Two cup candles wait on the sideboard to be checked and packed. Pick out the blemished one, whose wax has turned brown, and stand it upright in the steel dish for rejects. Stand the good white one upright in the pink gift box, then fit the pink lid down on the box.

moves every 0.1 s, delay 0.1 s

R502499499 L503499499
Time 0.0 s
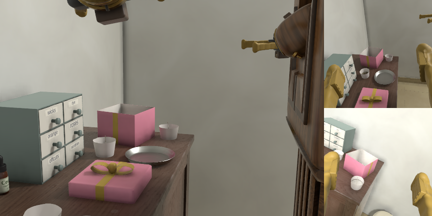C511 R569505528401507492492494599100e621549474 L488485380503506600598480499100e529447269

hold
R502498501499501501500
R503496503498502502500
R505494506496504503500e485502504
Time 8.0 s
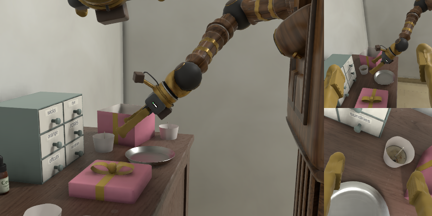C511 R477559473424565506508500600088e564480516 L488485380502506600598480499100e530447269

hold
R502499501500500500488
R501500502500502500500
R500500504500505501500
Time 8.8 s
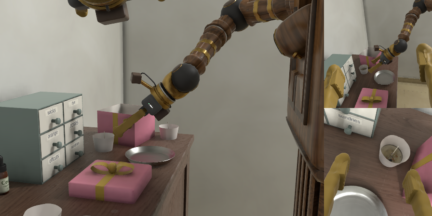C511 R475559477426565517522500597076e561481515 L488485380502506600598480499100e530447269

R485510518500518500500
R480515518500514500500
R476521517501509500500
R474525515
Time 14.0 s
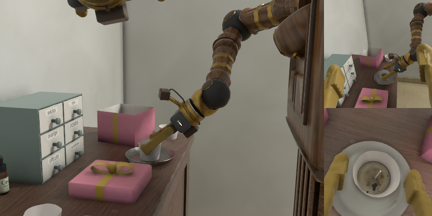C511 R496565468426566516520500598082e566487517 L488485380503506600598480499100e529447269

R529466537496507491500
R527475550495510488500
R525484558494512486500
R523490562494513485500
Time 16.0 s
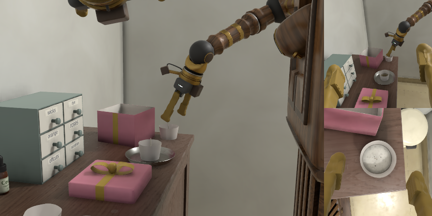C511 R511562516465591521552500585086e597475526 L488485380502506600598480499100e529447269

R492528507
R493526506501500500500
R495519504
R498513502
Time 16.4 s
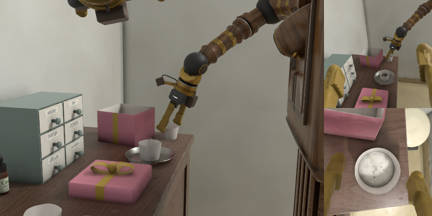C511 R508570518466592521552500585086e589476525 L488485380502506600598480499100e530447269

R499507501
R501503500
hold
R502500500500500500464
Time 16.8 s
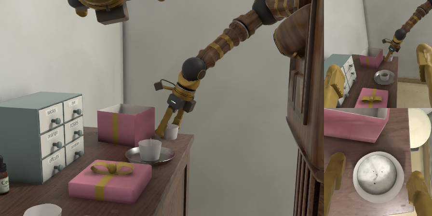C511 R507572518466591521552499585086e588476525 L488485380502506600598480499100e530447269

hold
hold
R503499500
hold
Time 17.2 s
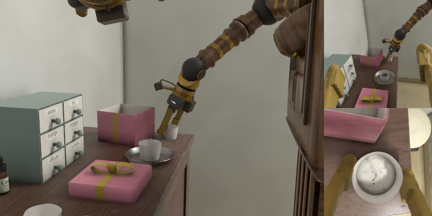C511 R507572518465591521552500585058e587476525 L488485380502506600598480499100e529447269

hold
hold
hold
R502492499
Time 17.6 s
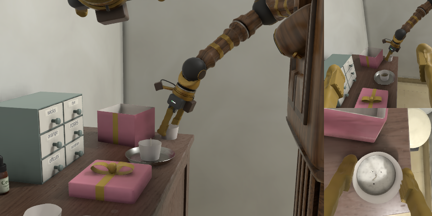C511 R507572519466591521552500585058e588476525 L488485380502506600598480499100e529447269

R502484500
R502468500
R502454499
R502442499
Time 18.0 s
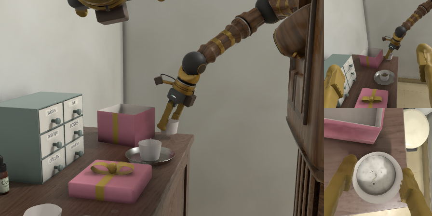C511 R507564519465591522552500585058e592474525 L488485380503506600598480499100e529447269

R502436499
R499433499
R492434498
R479441496500498499500
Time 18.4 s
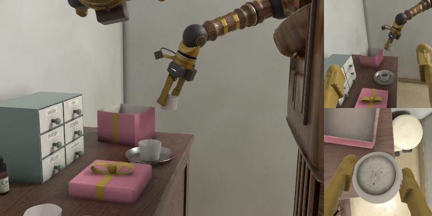C511 R506543518465591521552500585058e599471526 L488485380503506600598480499100e529447269

R464451492500496499500e453476493
R450468490500495499500
R442485488499494500500
R442505488500494501500
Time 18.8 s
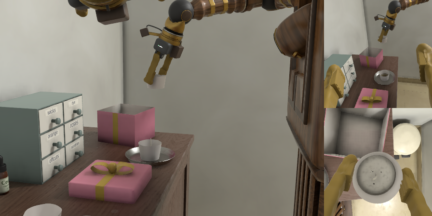C511 R491531516466592519548499588058e586464524 L488485380502506600598480499100e529446269

R448519489500494501500
R463530491
R478534494500497501500
R491530497
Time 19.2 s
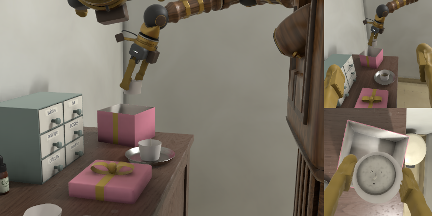C511 R476539513465592517543500590058e570463519 L488485380502506600598480499100e529446269

R499522500
R502512500
R503505500
hold
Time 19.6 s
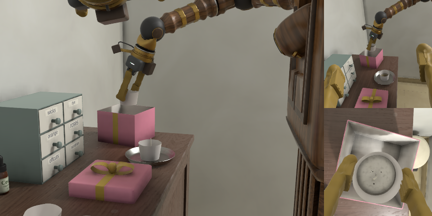C511 R475544513464592517542500591058e568465518 L488485380502506600598480499100e529446269

hold
hold
R503507500
R503515500
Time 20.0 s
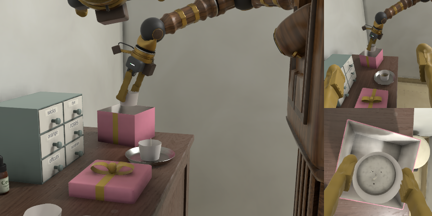C511 R476545513464592517542500591058e568466518 L488485380502506600598480499100e529446269

R503529500
R503540500500500501500
R504548500
R504548500
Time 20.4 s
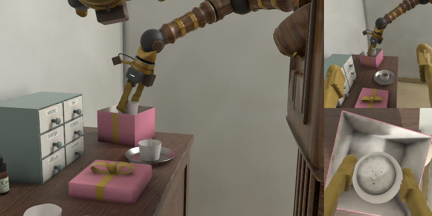C511 R476557513464592517543500590058e565470517 L488485380502506600598480499100e529446269

R504541500
R503531499
R504522500
R504515499
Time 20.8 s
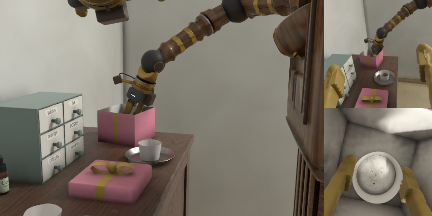C511 R476569513463592517543500591058e562475515 L488485380502506600598480499100e529446269

R503509499
R503504499501500500514
hold
hold
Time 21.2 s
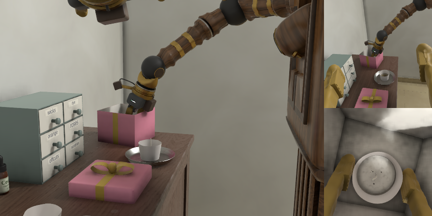C511 R476571513463591517542500591072e561477515 L488485380502506600598480499100e529446269

hold
hold
hold
hold
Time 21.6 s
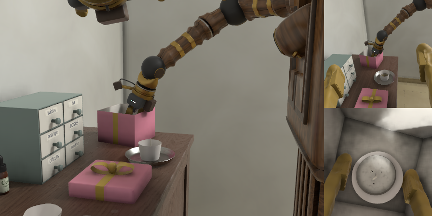C511 R476572513463591517542500591072e561477515 L488485380502506600598480499100e529446269

hold
R503498499
hold
hold
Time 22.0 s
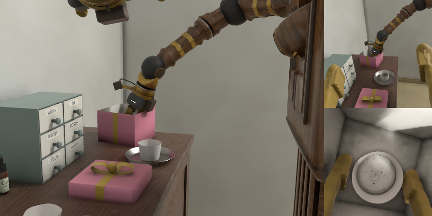C511 R476571513463591517542500591072e561477515 L488485380502506600598480499100e529446269

hold
R503492500
R502483500
R502466500e499493499
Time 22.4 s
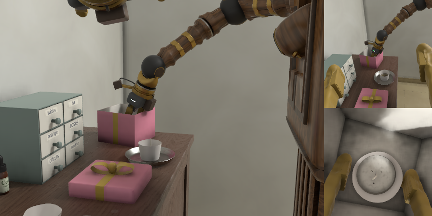C511 R476569513463591517542500591072e561476515 L488485380502506600598480499100e529446269

R502451499500500500484
R504442493500499501500
R505441485500498501500
R508456467501496503500
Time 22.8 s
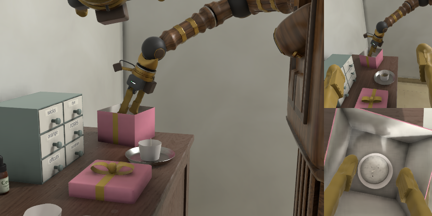C511 R476553511462591517542500591056e567469518 L488485380503506600598480499100e529446269

R510475450502495504500
R513491437502494506500
R513498432502493506500
R514501430502493506500
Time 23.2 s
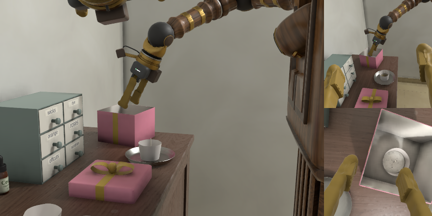C511 R479547494456588516536501593056e567466518 L488485380503506600598480499100e529446269

R514502430501492506500
R514502430501492507500
R514502430501492507500e464511479
R514502430502492507500e461513476
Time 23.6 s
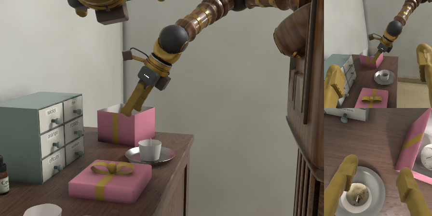C511 R483547471448584514528501596056e560467514 L488485380502506600598480499100e529446269

R514502430502493506500
R514502430502493507500
R514502430501492507500
R512503431501492507500
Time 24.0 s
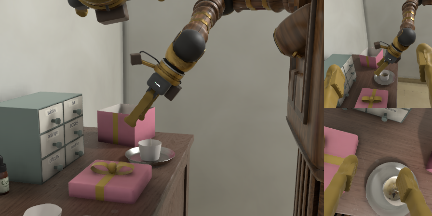C511 R487548448440580511520501598056e547471505 L488485380502506600598480499100e529446269

R510505433501492507500
R506508441502493506500
R502510451502494506500
R497511468501495504500
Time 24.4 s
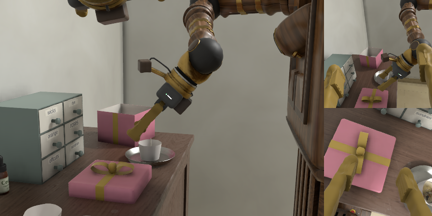C511 R489550428434575508512500599056e535476491 L488485380502506600598480499100e529446269

R495510483500496503500
R496507494
R499504498500499501500
hold
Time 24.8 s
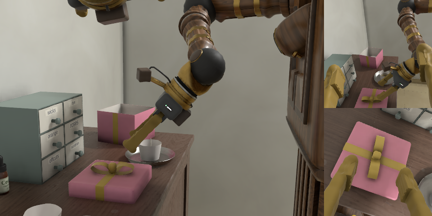C511 R487553424432573506508500600056e533479487 L488485380502506600598480499100e529446269

hold
hold
hold
hold
